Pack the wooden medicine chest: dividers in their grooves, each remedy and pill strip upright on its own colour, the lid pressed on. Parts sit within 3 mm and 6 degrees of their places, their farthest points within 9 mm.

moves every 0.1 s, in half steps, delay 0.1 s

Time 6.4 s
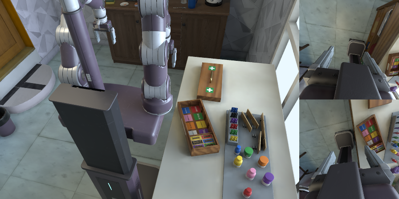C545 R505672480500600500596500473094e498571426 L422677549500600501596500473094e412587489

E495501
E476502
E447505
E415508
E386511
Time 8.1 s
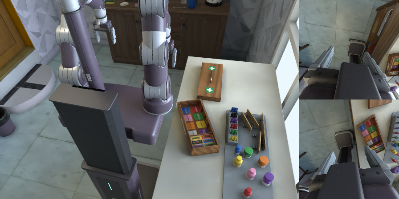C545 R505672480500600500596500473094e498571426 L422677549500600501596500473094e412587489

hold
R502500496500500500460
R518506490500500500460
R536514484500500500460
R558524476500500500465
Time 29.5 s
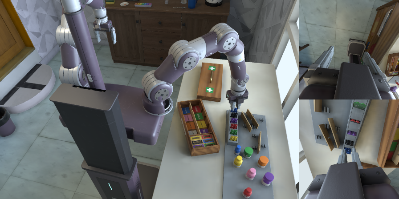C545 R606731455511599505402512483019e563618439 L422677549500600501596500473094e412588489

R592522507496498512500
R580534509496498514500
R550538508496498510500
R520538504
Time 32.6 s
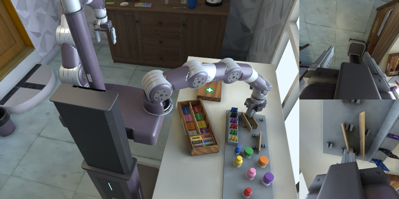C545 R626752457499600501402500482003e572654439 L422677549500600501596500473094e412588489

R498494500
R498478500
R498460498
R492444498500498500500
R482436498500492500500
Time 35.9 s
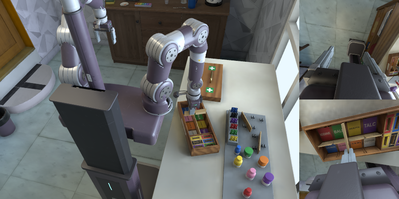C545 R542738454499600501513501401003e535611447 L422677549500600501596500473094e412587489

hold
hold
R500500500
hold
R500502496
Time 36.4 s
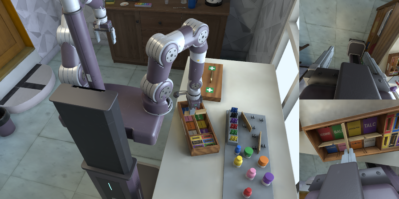C545 R542738454499600501513501401003e535612447 L422677549500600501596500473094e412587489

R500504496
R500506496
R498508496
R498510498
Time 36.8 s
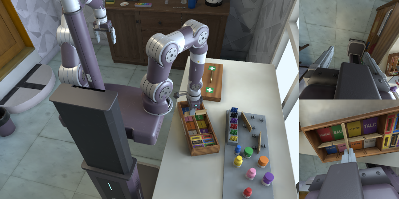C545 R542739454499600501513501401003e535613447 L422677549500600501596500473094e412587489

R498510500
R500510500
R500512498
R500512498
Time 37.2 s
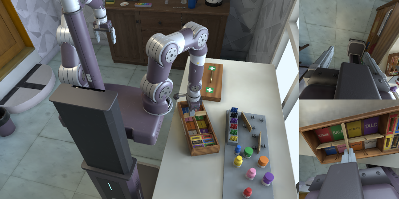C545 R542741454500600501513501401003e535615447 L422677549500600501596500473094e412587489

R500512498
R500512498
R500512498
R500512498
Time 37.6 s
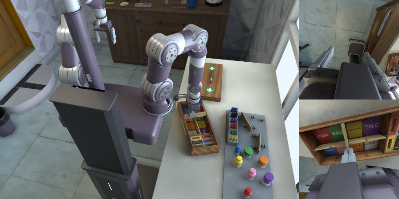C545 R542744454500600501513501401003e535618447 L422677549500600501596500473094e412587489

R500512500
R500512498
R500512498
R500512500
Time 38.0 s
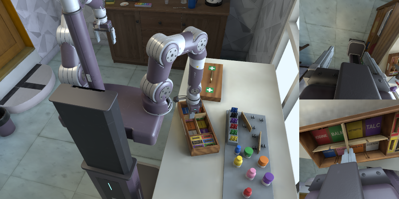C545 R542746454500600501513501401003e535620447 L422677549500600501596500473094e412587489

R498512498
R500512498
R500512498
R500514498
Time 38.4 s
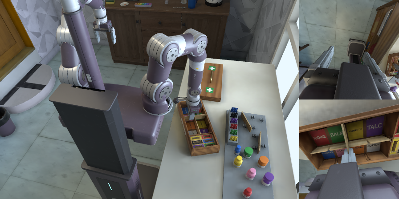C545 R542749454500600501513501401003e535623447 L422677549500600501596500473094e412587489

R498512498
R500512500
R500512498
R500512498
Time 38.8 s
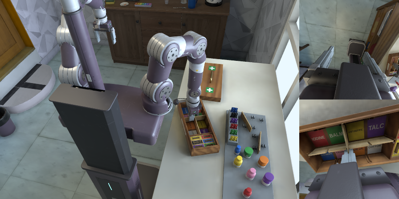C545 R542751454500600501513501401003e535625447 L422677549500600501596500473094e412587489

R498510498
R500498498
hold
hold
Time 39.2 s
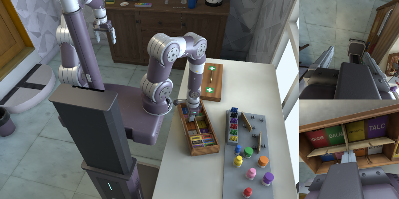C545 R542752454499600501513501401003e535626447 L422678549500600501596500473094e412587489

hold
hold
R500500498500500500516
hold
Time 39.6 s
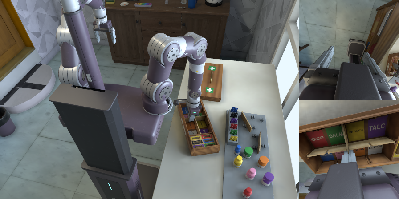C545 R542752454499600501513501401003e535626447 L422677549500600501596500473094e412587489

hold
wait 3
R498498500
hold
hold
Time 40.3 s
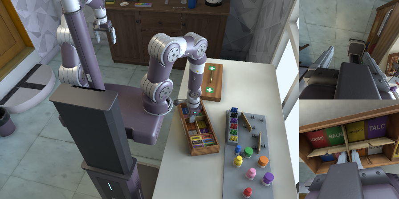C545 R542752454499600501513501401019e535626447 L422677549500600501596500473094e412587489

R498484498
R500464498
R508450498500504500500
R516446498500510500500
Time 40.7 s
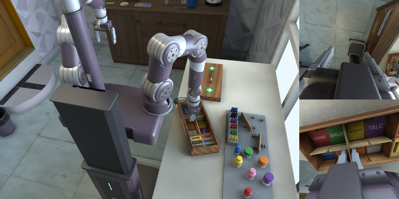C545 R542747454499600501512501401019e535619447 L422677549500600501596500473094e412587489

R532452498500520500500
R548462498500530500500
R558474498500536500500
R560482498498538500500
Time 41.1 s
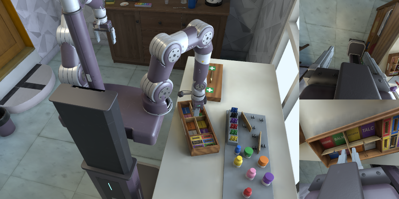C545 R551737454500600501495501400019e544610447 L422677549500600501596500473094e412587489

R560486498498536500500
R560490498500536498500
R560494498500536498500
R560496498500536498500
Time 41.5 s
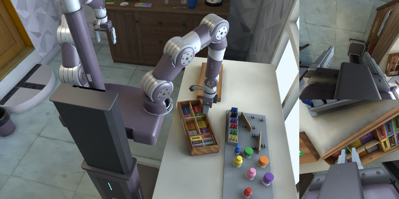C545 R564735453500600501467501405019e556608447 L422677549500600501596500473094e412587489

R562496498498536500500e518508486 Le500500502
R566494500498536500500
R570490492494542500500
R568490494496540498500
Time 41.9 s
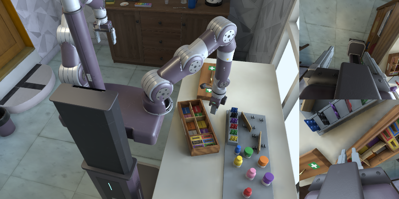C545 R577734453500600501444500417019e560610444 L422677549500600501596500473094e412587489

R560498498500536498500
R560498498500536498500
R558500498500536498500
R558500498500536498500
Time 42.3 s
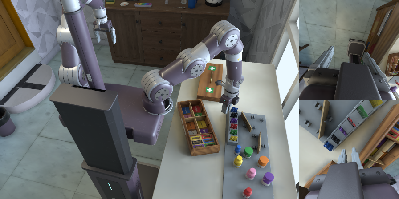C545 R591734452500600500423500437019e564615441 L422677549500600501596500473094e412587489

R560500500500536498500
R558502500500536500500
R556506498500534500500
R554508498500534498500
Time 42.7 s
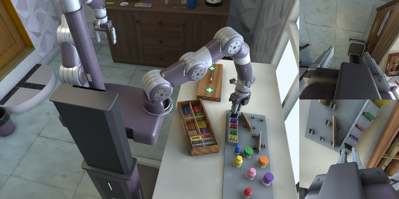C545 R604735452499600500408499460019e567622439 L422677549500600501596500473094e412587489

R550510498500530498500
R542512498500526498500
R530518498500518498500
R518524498500512498500
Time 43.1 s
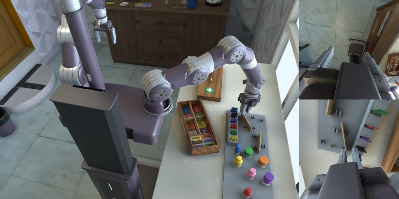C545 R615738452499600500402499481019e570630438 L422677549500600501596500473094e412587489

R506518500
R500508500
R498502500
hold
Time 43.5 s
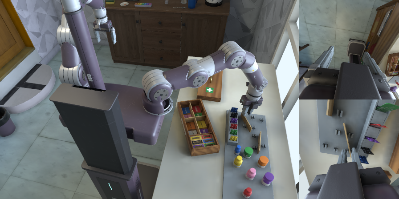C545 R616742452500600499401500485019e571634438 L422677549500600501596500473094e412587489

hold
R498514498
R498532498500502500500
R498536500
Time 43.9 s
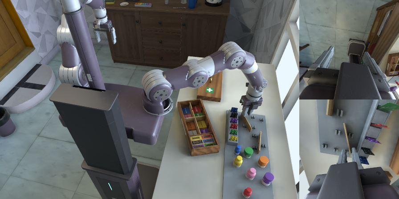C545 R616745452500600499401500485019e572637438 L422677549500600501596500473094e412587489

R498530500
R496524498
R496518498
hold
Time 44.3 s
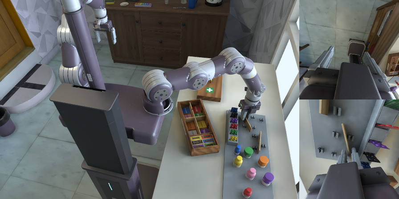C545 R616752452499600499401499486019e573642439 L422677549500600501596500473094e412587489

R498500500
hold
hold
R498498498500500500481
hold
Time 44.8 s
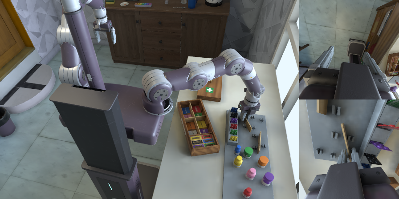C545 R616752452500600499401500486019e573643439 L422677549500600501596500473094e412587489

hold
hold
R498494500
R498476500
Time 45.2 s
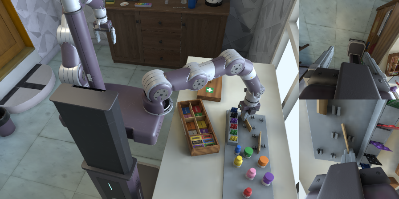C545 R616752452500600499401499486003e573643439 L422677549500600501596500473094e412587489

R498456498
R498440498
R494430500500498500500
R478426504500488500500
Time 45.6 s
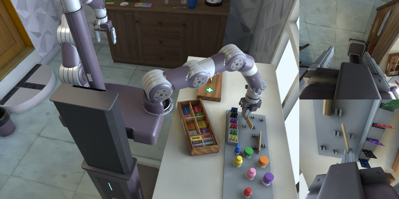C545 R616743452500600500401500485003e571632438 L422677549500600501596500473094e412587489

R458430506500476500500
R442448508500468502500
R434470510500464502500
R432484512500462502500
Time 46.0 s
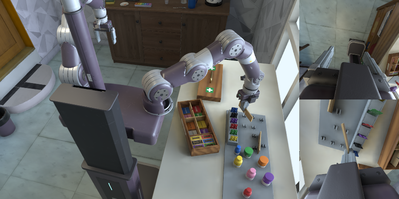C545 R607730454501600500406500467003e565617440 L422677549500600501596500473094e412587489

R432488512500462502500
R432490512500462500500
R434492512500462500500
R432496512500462502500
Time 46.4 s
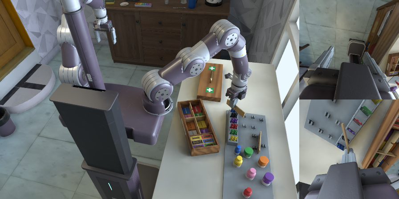C545 R593728457501600500419501441003e560609444 L422677549500600501596500473094e412587489

R432498510500462502500
R434496510500462500500
R434496512500462500500
R434498512500462500500
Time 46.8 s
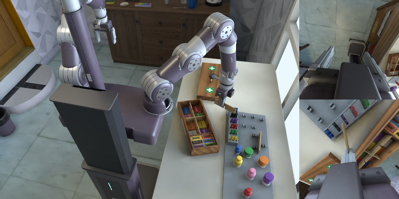C545 R578728460501600500440500420003e554605448 L422677549500600501596500473094e412587489

R434500512500462502500
R434498512500462502500
R434500510502462500500
R434502510502462500500
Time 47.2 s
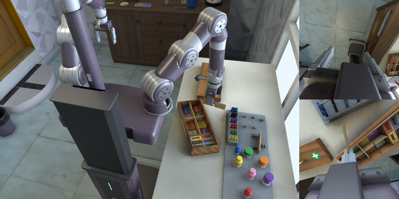C545 R564728463501600500465500406003e549603454 L422677549500600501596500473094e412587489

R434504510500462502500
R436506512500464500500e466504528 Le500500502
R438510510500466500500
R442516508500468500500
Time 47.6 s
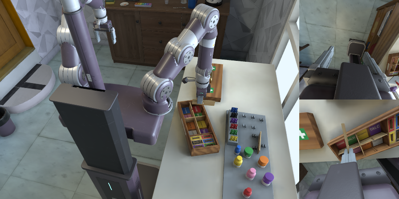C545 R550730466501600501493501400003e543603461 L422677549500600501596500473094e412587489

R450520506500470500500e474520532 Le500498502
R466526504500480500500
R478530502500490500500
R490524500500494500500
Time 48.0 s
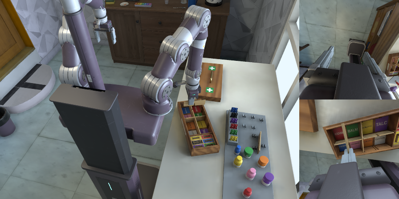C545 R541735468501600500512500401003e539609467 L422677549500600501596500473094e412587489

R498512498
hold
hold
hold
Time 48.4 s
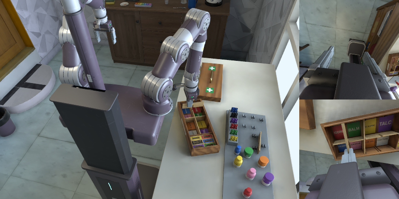C545 R540738468501600500514500401003e540611468 L422677549500600501596500473094e412587489

hold
hold
R502500498
hold
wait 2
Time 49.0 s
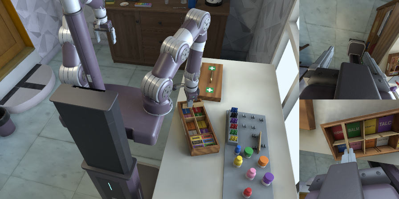C545 R541738468501600500514500401003e540611468 L422677549500600501596500473094e412587489

R498500498
R496504498
R494508500502500498500
R496508500
R498508498
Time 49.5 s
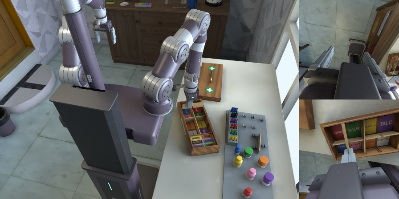C545 R540739468501600501514500401003e540612469 L422677549500600501596500473094e412587489

R498510498
R498510498
R498510498
R498512498
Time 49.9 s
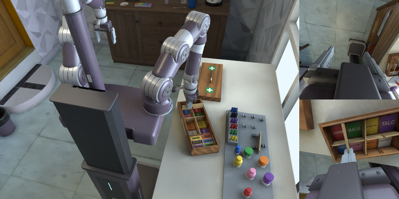C545 R540741468502600501514501401003e541615470 L422677549500600501596500473094e412587489

R498512498
R500512498
R500512498
R498512498
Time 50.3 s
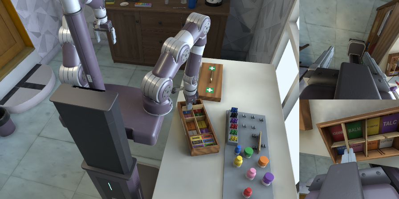C545 R540744468502600501514501401003e542618471 L422677549500600501596500473094e412587489

R498512498
R500512498
R500512498
R498512498
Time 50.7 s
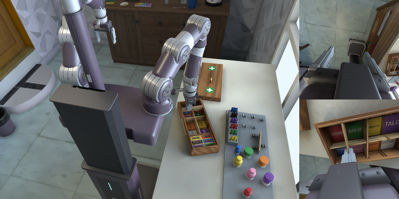C545 R540746468502600501514501401003e542620472 L422677549500600501596500473094e412587489

R498512498
R500512498
R500512498
R498512498
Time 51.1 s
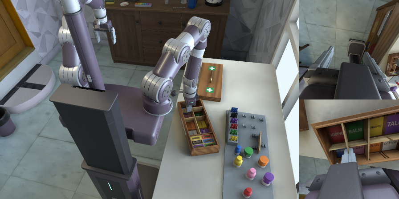C545 R540749468502600501514501401003e543623473 L422677549500600501596500473094e412587489

R500512498
R500512498
R500512498
R498512498
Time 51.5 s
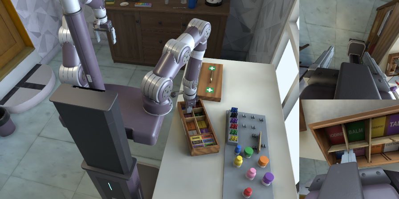C545 R540751468502600501514501401003e544625473 L422677549500600501596500473094e412587489

R500512498500500500500
R500498498500500500500
hold
hold
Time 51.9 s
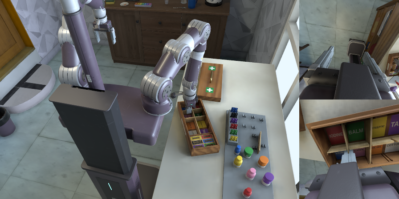C545 R540752468502600501514501401003e543626473 L422677549500600501596500473094e412587489

hold
hold
R500500498500500500516
hold
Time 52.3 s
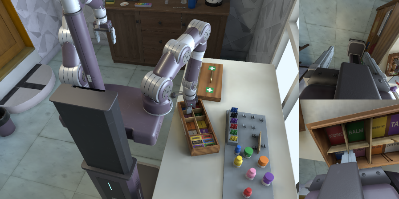C545 R540752468502600501514501401013e543626473 L422677549500600501596500473094e412587489

hold
hold
hold
R498486500
R498468500
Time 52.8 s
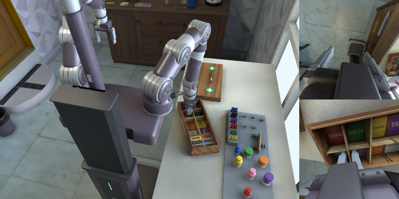C545 R540752468502600501514501401019e543625473 L422677549500600501596500473094e412587489

R504454494500498500500
R512444488500496500500
R530446476500488500500
R552454460500480502500
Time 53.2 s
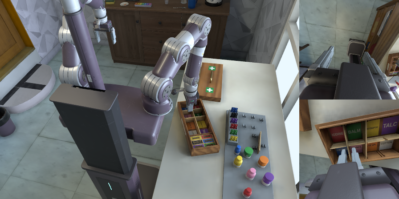C545 R542741467503600501516501401019e544613466 L422677549500600501596500473094e412587489

R570464448498474502500
R580476439498470502500
R582486437498468502500
R582494437498468502500
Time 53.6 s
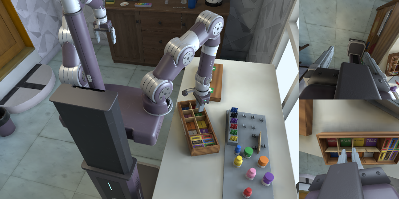C545 R558735455501600501536501407019e554608449 L422677549500600501596500473094e412587489

R584496439498468500500
R588496441500468500500
R588496439500468500500
R586498437500470500500
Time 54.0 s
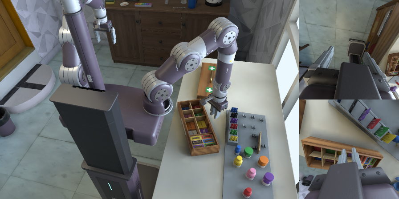C545 R576734442500600500558500418019e562609435 L422677549500600501596500473094e412587489

R584500437500470500500
R584500437500468498500
R584500437500468498500
R584502437500468498500
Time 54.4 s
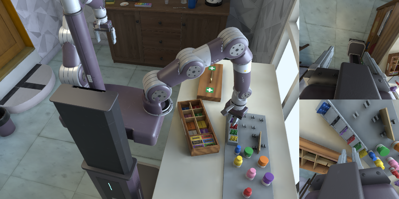C545 R595734428499600501575501434019e567614423 L422677549500600501596500473094e412587489

R584504437500468498500
R584508437498468498500
R578512441498470498500
R568518450500474498500
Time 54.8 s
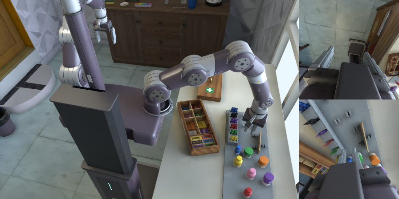C545 R613735415499600500589501454019e572624414 L422677549500600501596500473094e412587489

R550522462500482498500
R528528478500490498500
R512524490
R502514496500498498500
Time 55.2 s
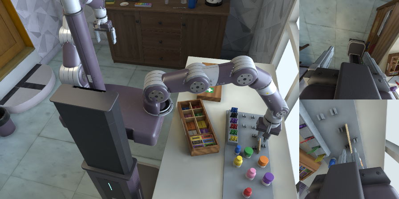C545 R622741408499600501594501465019e574634411 L422677549500600501596500473094e412587489

hold
R498500500
hold
hold
hold
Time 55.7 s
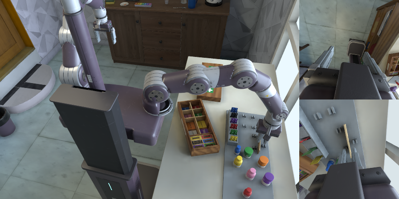C545 R623742408500600500594500465019e575635411 L422677549500600501596500473094e412587489

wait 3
R496496500
hold
hold
R498502498
